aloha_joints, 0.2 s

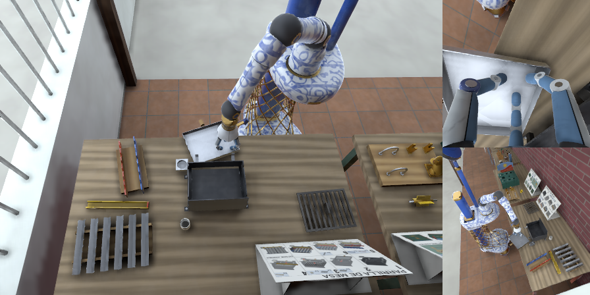R joints 45 52 -6 101 14 27 -62, 367 -360 18, 3 0 -100, 100 0 3, 38, tips 0 -27 146, 23 14 146, -23 13 147. Torso joints 561. Base. Camera 981 -483 1114, -48 8 -87, 6 100 6
[0.790, 0.912, -0.113, 1.757, 0.252, 0.469, -1.079, 0.26, 0.000, -0.027, 0.146, 0.023, 0.014, 0.146, -0.023, 0.013, 0.147, 0.561, 0.000, 0.000, 0.000]

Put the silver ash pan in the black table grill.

[0.802, 0.927, -0.077, 1.729, 0.267, 0.459, -1.089, 0.27, 0.000, -0.028, 0.147, 0.023, 0.014, 0.147, -0.023, 0.014, 0.147, 0.561, 0.000, 0.000, 0.000]
